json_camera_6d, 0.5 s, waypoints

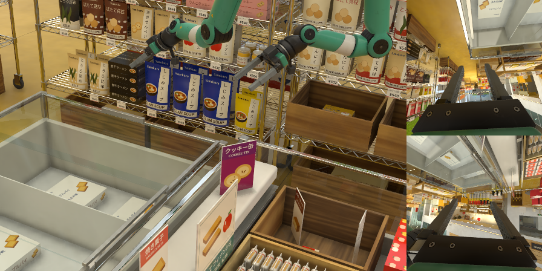R 130 -167 1844, -78 62 -9, 44 44 -79, 80. L -248 -275 2242, -69 41 60, -45 41 -79, 50. Base. Camera 1120, 4 -88 -47
{"right": {"position": [0.130, -0.167, 1.844], "rotation": [0.443, 0.654, 0.613, 0.436, 0.440, -0.785], "gripper": 0.080}, "left": {"position": [-0.248, -0.275, 2.242], "rotation": [0.570, 0.816, 0.093, -0.453, 0.407, -0.793], "gripper": 0.050}, "base": [0.000, 0.000, 0.000]}

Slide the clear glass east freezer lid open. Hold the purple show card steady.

{"right": {"position": [0.130, -0.166, 1.843], "rotation": [0.443, 0.655, 0.612, 0.435, 0.440, -0.785], "gripper": 0.080}, "left": {"position": [-0.248, -0.274, 2.242], "rotation": [0.570, 0.817, 0.092, -0.455, 0.407, -0.792], "gripper": 0.050}, "base": [0.003, -0.001, -0.011]}
